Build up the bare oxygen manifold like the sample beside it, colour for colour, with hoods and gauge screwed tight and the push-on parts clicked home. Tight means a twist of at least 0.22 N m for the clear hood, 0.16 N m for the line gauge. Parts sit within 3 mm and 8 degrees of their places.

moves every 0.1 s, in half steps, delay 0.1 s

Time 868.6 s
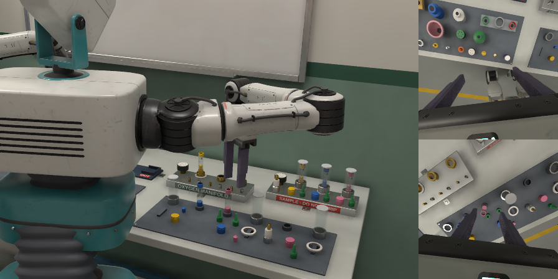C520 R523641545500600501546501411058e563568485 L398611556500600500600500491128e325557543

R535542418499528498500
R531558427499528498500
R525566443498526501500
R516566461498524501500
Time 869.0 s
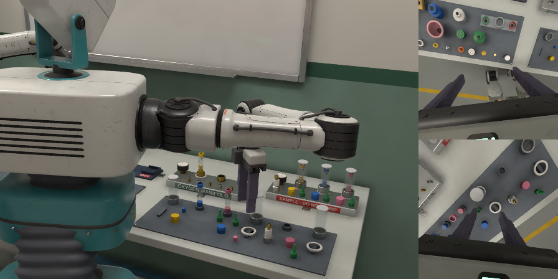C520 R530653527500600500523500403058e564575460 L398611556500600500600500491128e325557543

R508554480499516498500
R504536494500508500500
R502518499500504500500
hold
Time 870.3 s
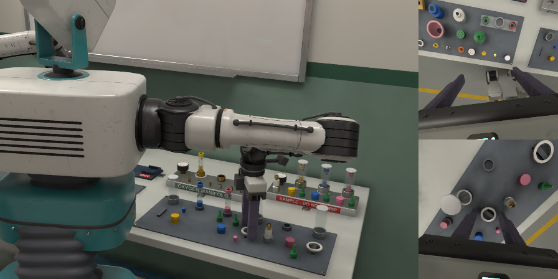C520 R532666524500600500515500401058e564575461 L398611556500600500600500491128e325557543

R500500500500500500479
hold
hold
hold
hold
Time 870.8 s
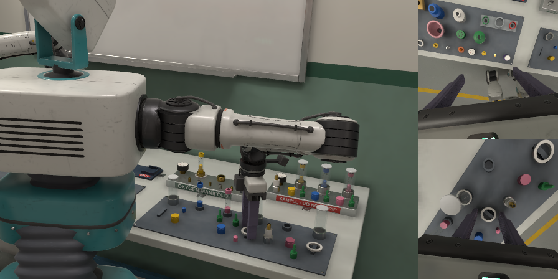C520 R532667524500600500515500401045e564575461 L398611556500600500600500491128e325557543

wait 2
R500498500500500500496
hold
R500500500
hold
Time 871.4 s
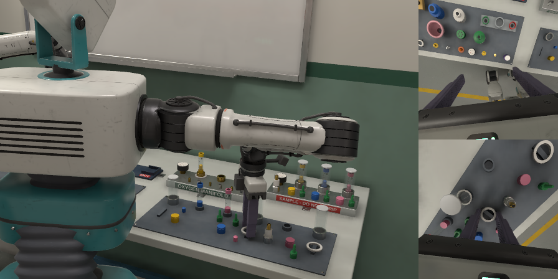C520 R532666524500600500515500401040e564575461 L398611556500600500600500491128e325557543

R500496500500498500500
R499472503500492500500
R498446510500484500500e496504493
R494424523500476500500e499502507
R491412536498472501500e504494530
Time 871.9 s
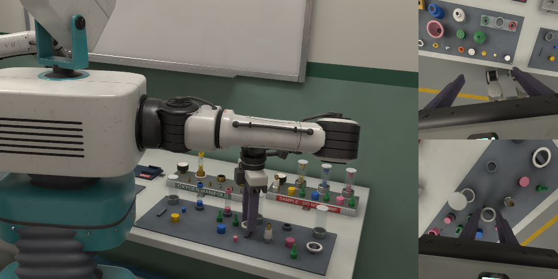C520 R531660525500600500521500402040e564575460 L398611556500600500600500491128e325557543

R488418548498470501500
R486432558500470500500
R483458573500470500500
R479484588500470500500
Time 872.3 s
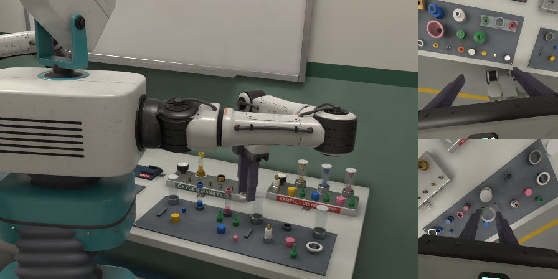C520 R529643535500600500542500409040e565573469 L398611556500600500600500491128e325557543

R476502599500470500500e483468605
R475510602502470499500
R476516601502468499500
R477522598503468501500
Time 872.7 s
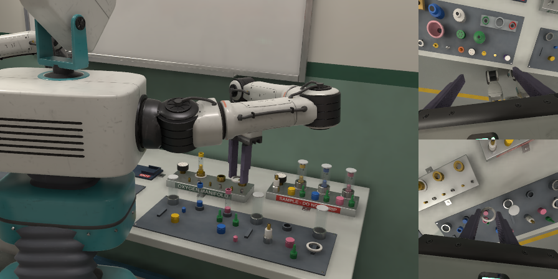C520 R524641556500600499562499422040e561566492 L398611556500600500600500491128e326557543

R478524600503468501500
R476526601502468499500
R476526601502468499500e443506584
R479526597504470500500e442510576
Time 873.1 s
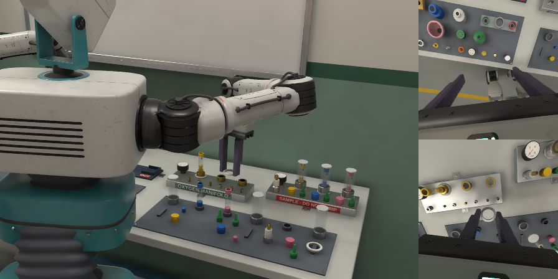C520 R518647581500600498582499442040e548566518 L398611556500600501600500491128e326557543

R482532585504472500500e444518563
R486538567502476499500
R493538539502484499500
R499534516502492499500
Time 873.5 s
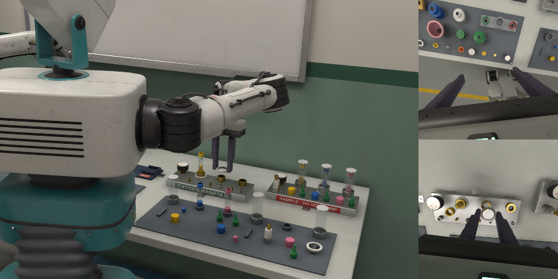C520 R514653597500600499591500458040e538570528 L398611556500600500600500491128e326557543

R503520505502496499500
hold
hold
hold
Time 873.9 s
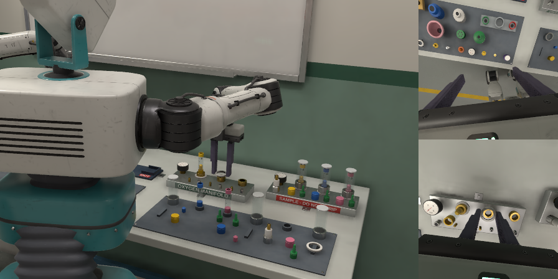C520 R514658599500600500593500462040e536572530 L398611556500600500600500491128e326557543

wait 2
R499504498
R499508498
R500514500
R500518500
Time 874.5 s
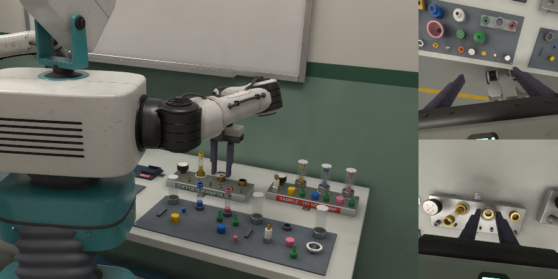C520 R514658599500600500592500462040e536572530 L398611556500600500600500491128e325557543

R500520500
R500520500
R500512500
hold
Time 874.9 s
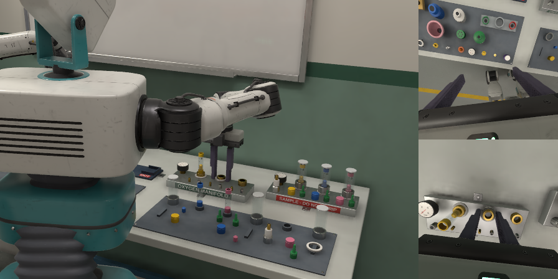C520 R514663599500600500592500462040e536574530 L398611556500600500600500491128e325557543

hold
R500500500500500500510
R500500500500500500508
hold
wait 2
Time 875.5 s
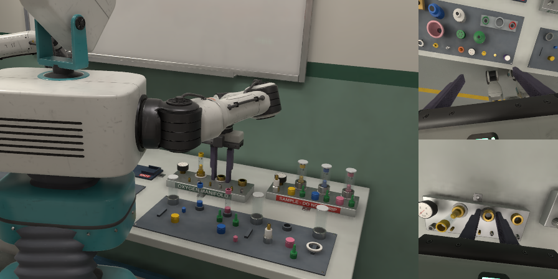C520 R514663599500600500592500462041e536575530 L398611556500600500600500491128e326557543

hold
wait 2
R499476498
R496452493500500500490
R490446476
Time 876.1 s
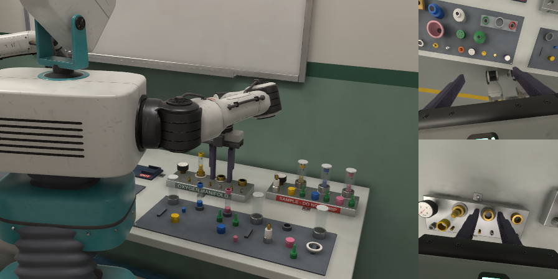C520 R514661599500600500592500462048e536574530 L398611556500600500600500491128e326557543

R483450457
R475458436
R467464420
R464468415e536472455
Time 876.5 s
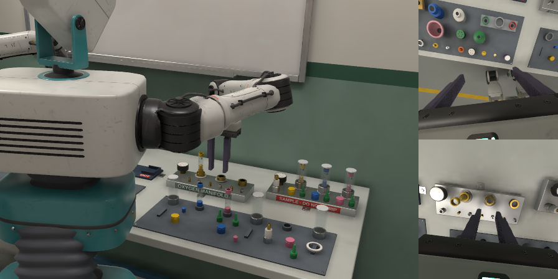C520 R510650590500600501592500462038e543568523 L398611556500600500600500491128e326557543

R464468415
R466468414
R467470416
R470482430
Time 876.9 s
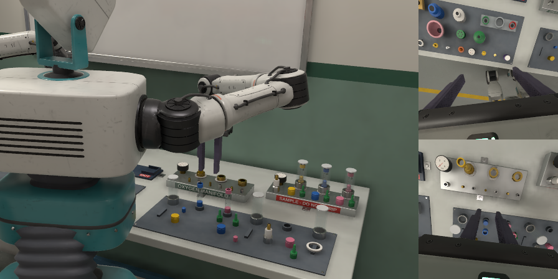C520 R502643571501600501592500462038e550563514 L398611556500600500600500491128e325557543

R478496446
R486512467
R492522484
R496516493
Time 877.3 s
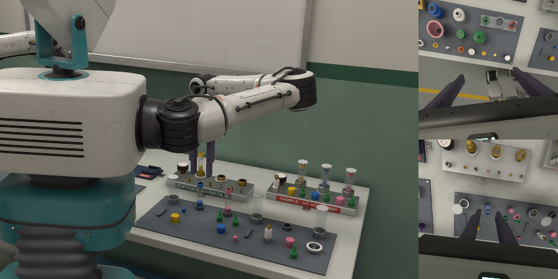C520 R497641559500600501592500462038e553563509 L398611556500600500600500491128e325557543

hold
R500500500
hold
R500504500
R500518500
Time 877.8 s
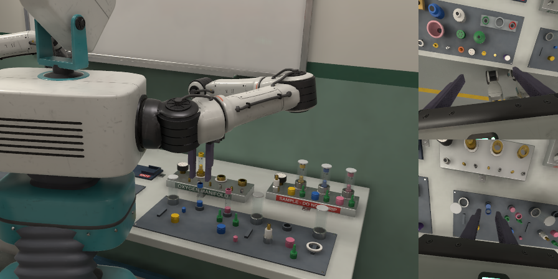C520 R497643558500600500592500462038e553563510 L398611556500600500600500491128e326557543

R500534500
R500538500
R500534500
R500522500
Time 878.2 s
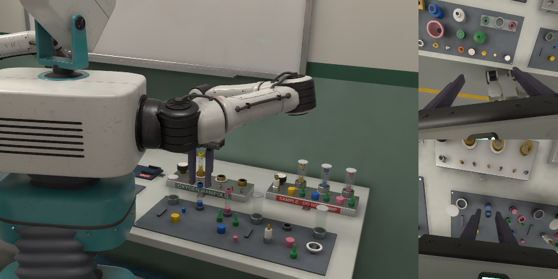C520 R497650558500600500592500462038e553567511 L398611556500600500600500491128e326557543

R500510500
hold
hold
R500500500500500500476
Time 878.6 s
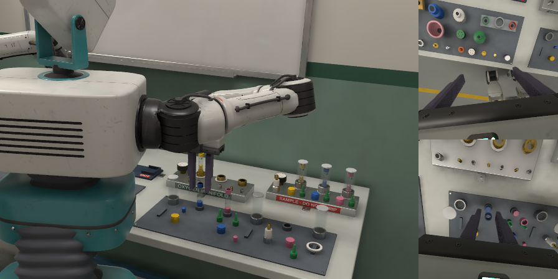C520 R497652558500600500592500462038e553567511 L398611556500600500600500491128e326557543

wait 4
R500500500500500500495
hold
hold
R502478504e501486497
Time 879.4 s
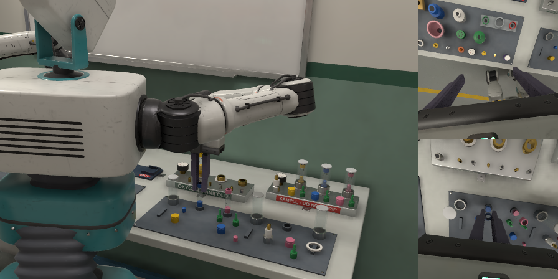C520 R497652558500600500592500462017e553567511 L398611556500600500600500491128e326557543

R505456511e502476495
R512454528
R519464547
R527472567
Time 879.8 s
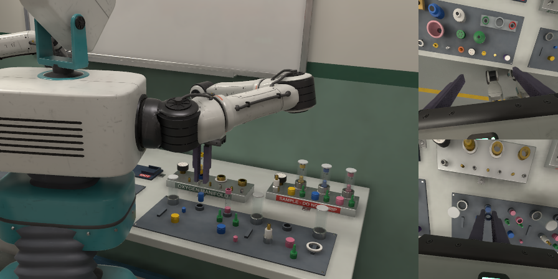C520 R498645561500600500592500462017e552564511 L398611556500600500600500491128e325557543

R534476581
R536480585
R536482587
R536484585
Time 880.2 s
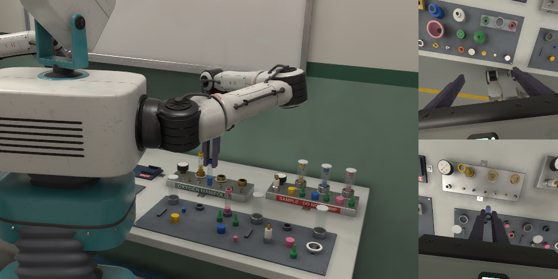C520 R506639580500600499592500462017e546563519 L398611556500600500600500491128e325557543

R534488581
R527500567e464498536
R520514550
R512520530
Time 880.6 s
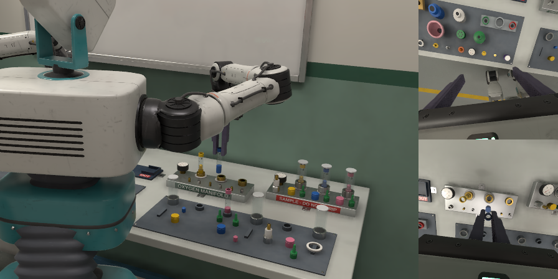C520 R512638595500600499592500462017e540563526 L398611556500600500600500491128e325557543

R506524513
R503516505
R501506502
hold
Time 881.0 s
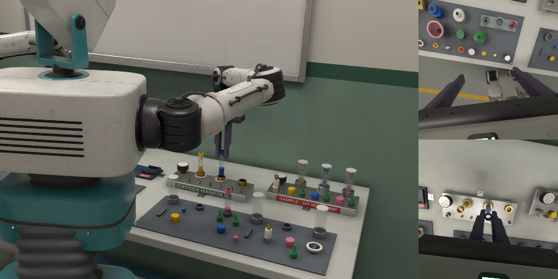C520 R514642599500600500592500462017e537565528 L398611556500600500600500491128e326557543

hold
R500502500
R500506500
R500514500
R500520500
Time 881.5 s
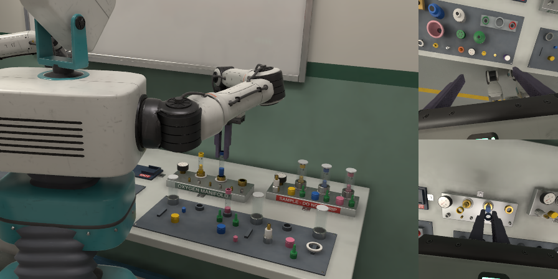C520 R514643599500600500592500462017e537565528 L398611556500600500600500491128e325557543

R500522500
R500520500
R500512500
hold
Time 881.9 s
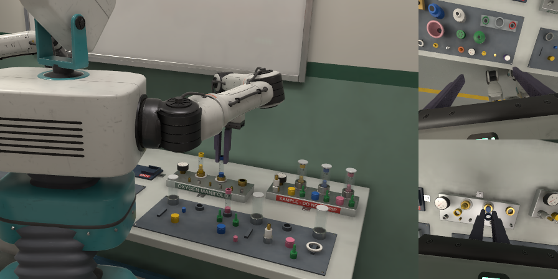C520 R514647599500600500592500462017e537567529 L398611556500600500600500491128e325557543

hold
R500502500500500500510
hold
hold
hold
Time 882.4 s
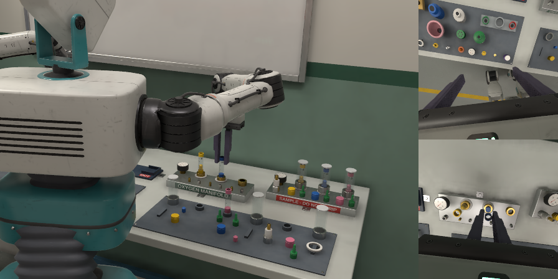C520 R514647599500600500592500462027e537567529 L398611556500600500600500491128e325557543

hold
hold
hold
hold
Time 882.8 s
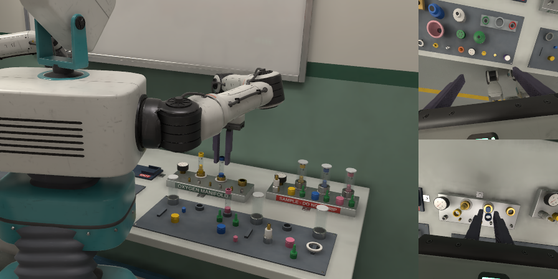C520 R514647599500600500592500462027e537567529 L398611556500600500600500491128e325557543

R499474498
R497450495500500500504
R490448485
R482464469
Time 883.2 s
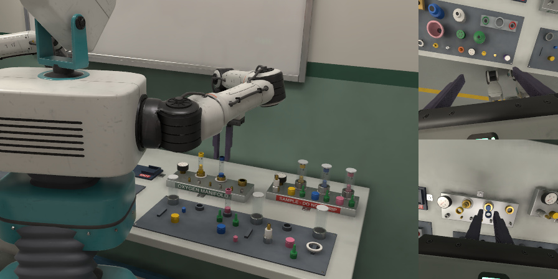C520 R514642599500600500592500462027e538565528 L398611556500600500600500491128e325557543

R470488448
R456512430
R451528419
R450532418e526502471
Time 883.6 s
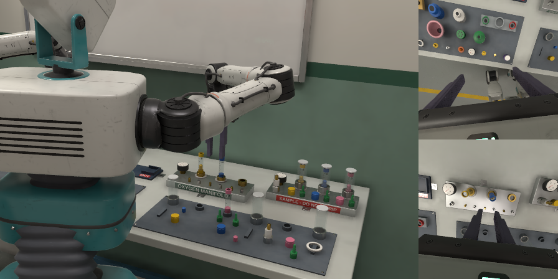C520 R505640586501600501592500462031e545563521 L398611556500600500600500491128e325557543

R449534416e520502477
R449534416e517506480
R449536416e512510488
R451538419e506510495
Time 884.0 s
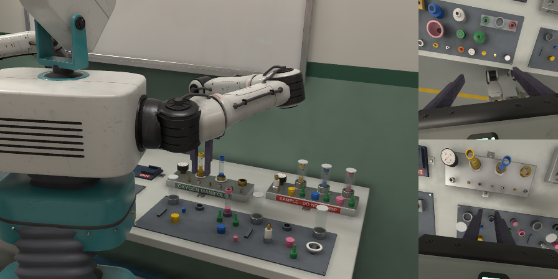C520 R496646569501600501592500462031e548564517 L398611556500600500600500491128e325557543

R458544429
R466550445
R479544466
R490534485
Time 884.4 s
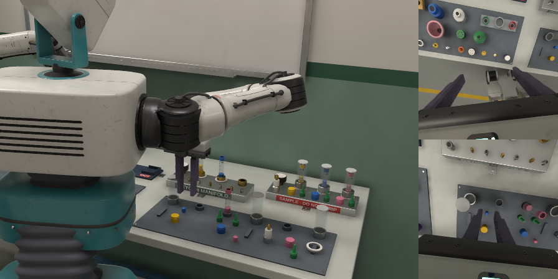C520 R486656554501600500592500462031e548567517 L398611556500600500600500491128e325557543

R498518496
hold
R500500500
hold
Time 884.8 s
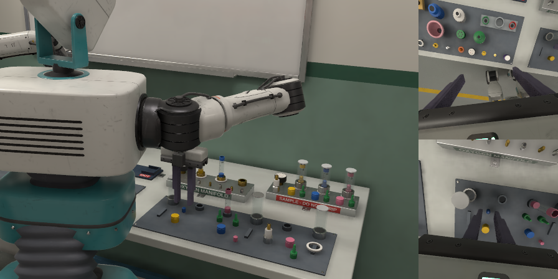C520 R485660552500600500592500462031e548569518 L398611556500600500600500491128e325557543

R500502500
R500510500
R500520500
R500524500
R500522500
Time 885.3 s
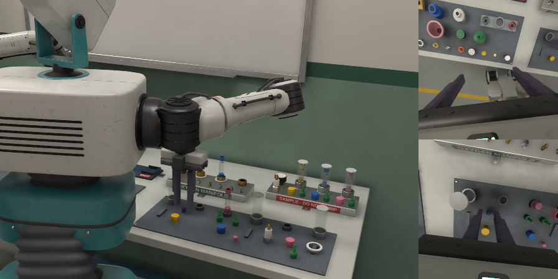C520 R485663552500600500592500462031e548570518 L398611556500600500600500491128e325557543

R500514500
R500506500
hold
hold
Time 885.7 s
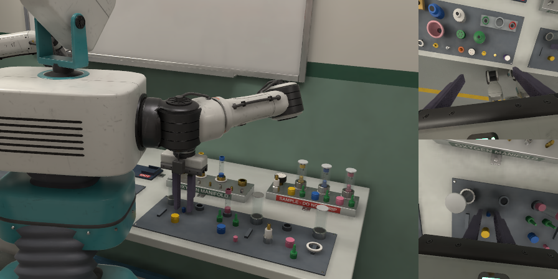C520 R485666552500600500592500462031e547572519 L398611556500600500600500491128e325557543

R502500499500500500478
hold
R500500500
hold
hold
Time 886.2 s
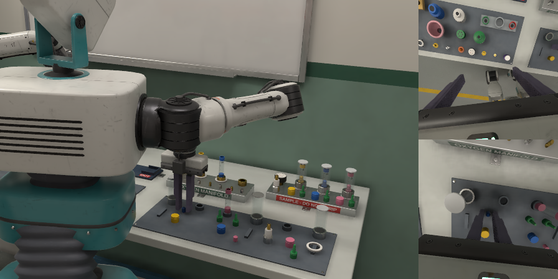C520 R485666552500600500592500462011e547572519 L398611556500600500600500491128e325557543

hold
R500500500500500500497
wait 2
R504478507
R512456519
R524448539
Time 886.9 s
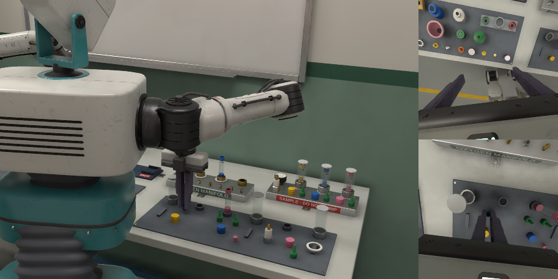C520 R486661554500600500592500462010e548570518 L398611556500600500600500491128e325557543

R536450558e504474494
R541452569e501478497
R543454573500500500500e494484505
R544454574e491484509
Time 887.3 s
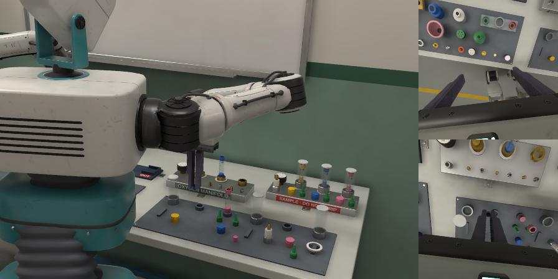C520 R495650568500600500592500462010e548565517 L398611556500600500600500491128e325557543

R545454573e487482513
R546454575
R544456574
R544456574
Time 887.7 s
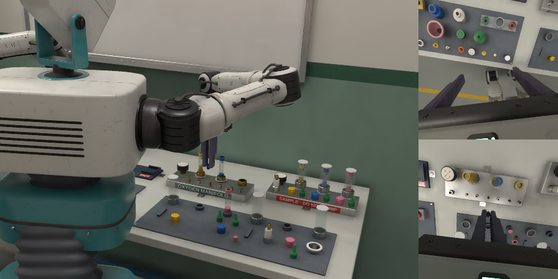C520 R504641583499600499592500462010e545563520 L398611556500600500600500491128e325557543

R542460571
R535478556
R528498542
R518514527
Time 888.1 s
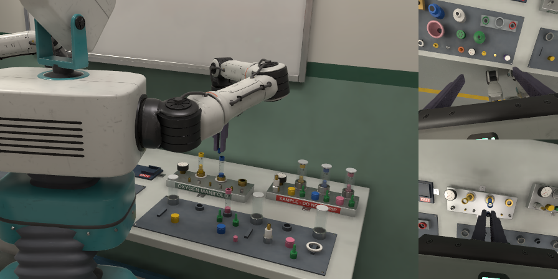C520 R512635596499600499592500462010e539561526 L398611556500600500600500491128e325557543

R509522513
R503516505
hold
hold
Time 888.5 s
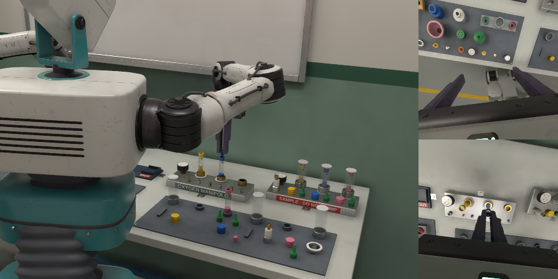C520 R514638599500600500592500462010e537563528 L398611556500600500600500491128e325557543

R500504500
R500508500
R500514500
R500516500
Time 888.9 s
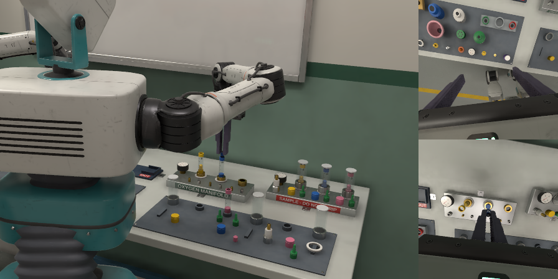C520 R514639599500600500592500462010e537564528 L398611556500600500600500491128e325557543

R500510500
hold
R500500500
hold
R500500500500500500508
hold
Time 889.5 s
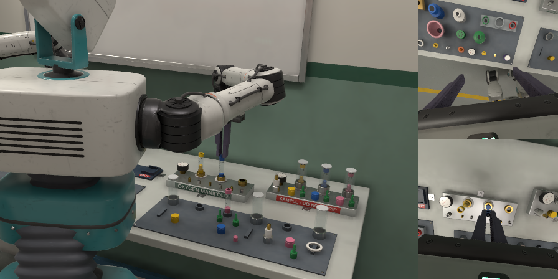C520 R514641599500600500592500462010e537565528 L398611556500600500600500491128e325557543

hold
hold
hold
hold
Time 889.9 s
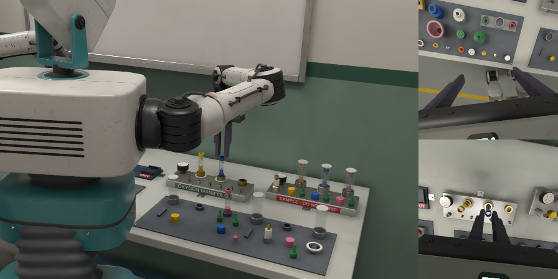C520 R514641599500600500592500462018e537565528 L398611556500600500600500491128e325557543

hold
hold
R504478496500502500539
R511460486500504500500
R521466465500506500500
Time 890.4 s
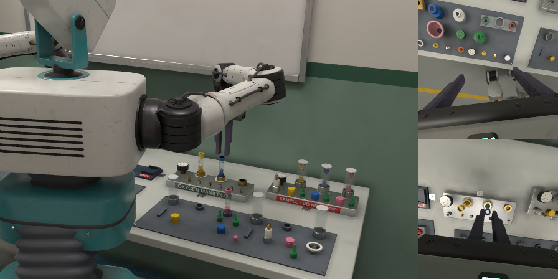C520 R514638598500600500592500461018e538564528 L398611556500600500600500491128e325557543

R535484445500506500500
R548500429500508500500e557492434
R555508417498512501500
R556510410498512501500
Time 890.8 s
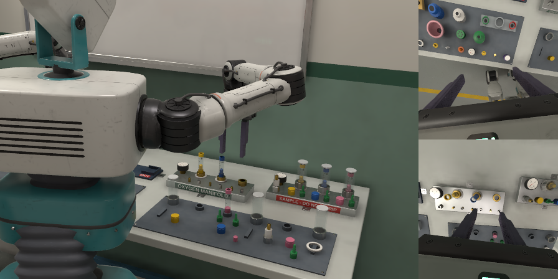C520 R524635583500600500589500454057e551562512 L398611556500600500600500491128e325557543

R557510409498512501500
R557510412498512501500
R557510412498510501500
R557510412498510501500
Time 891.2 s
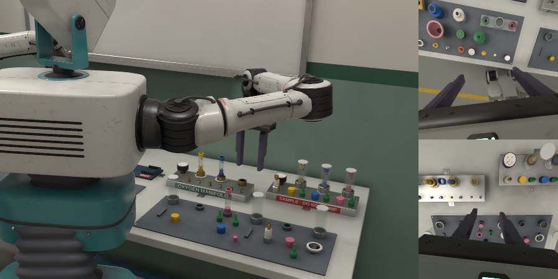C520 R535637565500600501585501447057e559564497 L398611556500600500600500491128e325557543

R557510412497512499500
R557510413499512498500
R557510412500510500500
R557516412498510501500
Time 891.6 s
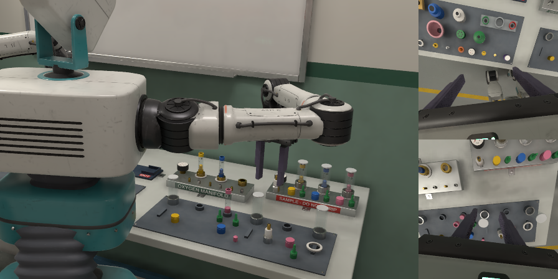C520 R548639546500600501580501440057e565571475 L398611556500600500600500491128e325557543

R556524414497512499500
R553534418497512499500e486530413
R553542418500512500500e480534419
R552544421500510500500
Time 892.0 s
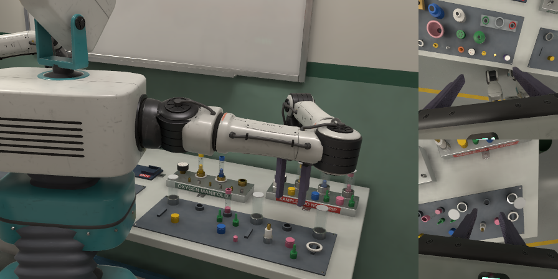C520 R562647525499600501574501433057e562579449 L398611556500600500600500491128e325557543

R550544421497510499500
R545546429497512499500
R538550441500510500500e477516453
R524544463500506500500
